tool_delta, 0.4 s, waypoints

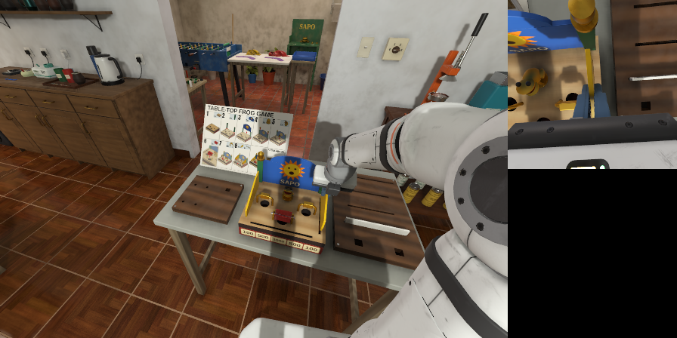R 237 473 456, 8 94 33, 96 1 -27, 5. Base. Camera 603, 0 63 77, 100 0 0

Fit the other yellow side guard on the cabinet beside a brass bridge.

R500500504500500499495 B500500500
